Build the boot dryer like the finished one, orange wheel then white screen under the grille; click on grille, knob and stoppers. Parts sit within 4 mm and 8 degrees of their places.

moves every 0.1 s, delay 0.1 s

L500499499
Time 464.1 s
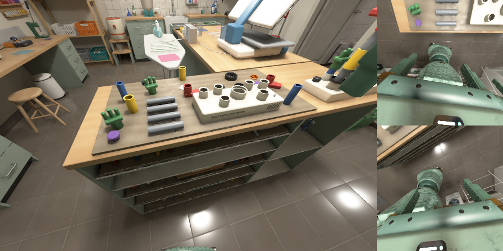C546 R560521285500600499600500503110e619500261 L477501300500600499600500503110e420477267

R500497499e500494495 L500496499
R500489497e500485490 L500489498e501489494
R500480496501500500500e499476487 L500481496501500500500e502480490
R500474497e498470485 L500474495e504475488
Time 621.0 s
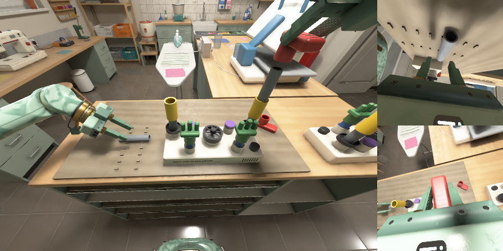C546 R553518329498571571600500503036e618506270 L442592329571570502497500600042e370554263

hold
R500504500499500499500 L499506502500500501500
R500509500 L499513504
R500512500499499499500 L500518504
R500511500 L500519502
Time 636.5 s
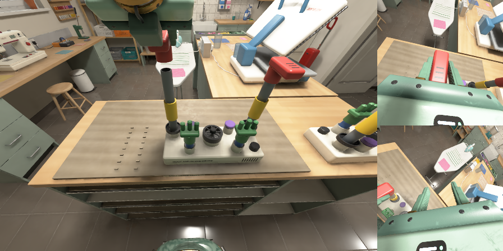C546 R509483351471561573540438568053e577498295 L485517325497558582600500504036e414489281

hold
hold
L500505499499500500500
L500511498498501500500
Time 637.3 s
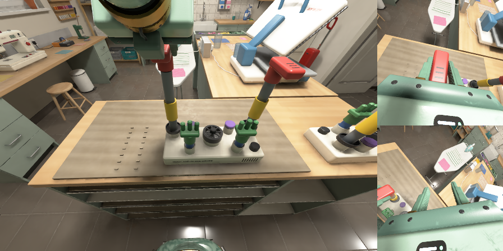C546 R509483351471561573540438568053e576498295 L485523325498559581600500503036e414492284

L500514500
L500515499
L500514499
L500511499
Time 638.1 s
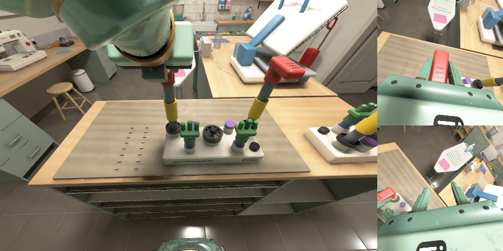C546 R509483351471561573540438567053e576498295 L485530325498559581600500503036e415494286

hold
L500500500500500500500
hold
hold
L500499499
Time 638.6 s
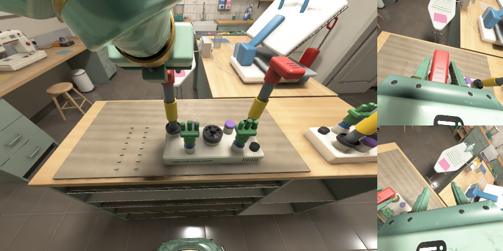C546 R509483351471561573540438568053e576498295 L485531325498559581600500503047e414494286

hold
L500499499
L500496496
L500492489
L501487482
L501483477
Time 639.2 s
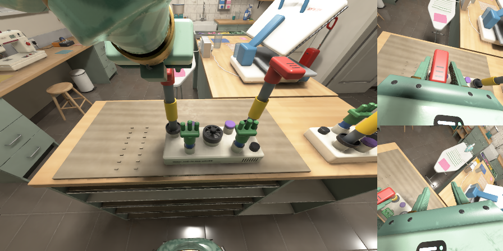C546 R509483351471561573540438568053e576498295 L485529322498559581600500503047e415492284

L501478478
L500473486e500489489
L500470503
L499470524
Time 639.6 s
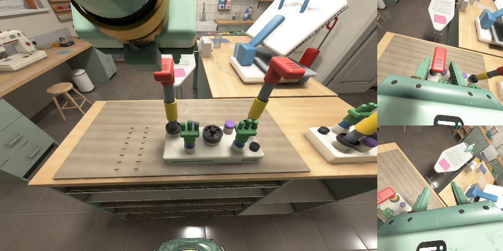C546 R509483351471561573540438567053e576498295 L486519315498559581600500503047e415487280

L498472536
L498476537
L499481531
L499487524
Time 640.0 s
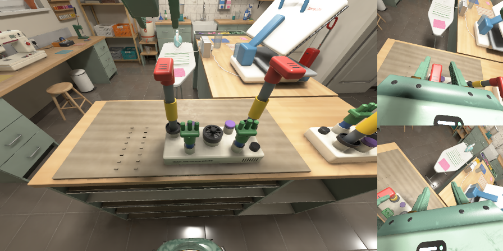C546 R509483351471561573540438567053e576498295 L485508329498560580600500503047e415487280

L499492515
hold
L500498501
hold
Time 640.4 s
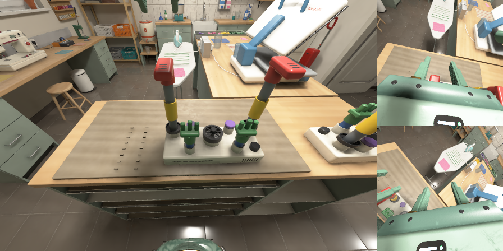C546 R509483351471561573540438567053e576498295 L485505334498559581600500503047e416487280

hold
L500500499
hold
hold
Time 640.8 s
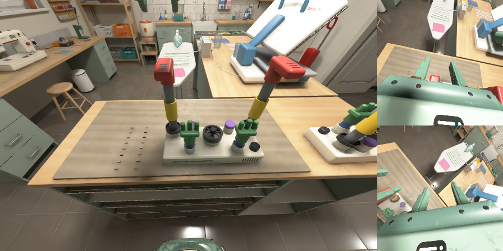C546 R509483351471561573540438568053e576498295 L485505334498559581600500503047e416487280

hold
hold
hold
hold
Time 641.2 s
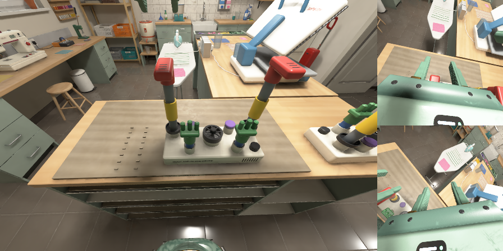C546 R509483351471561573540438568053e576498295 L485505334498559581600500503047e416487280

done
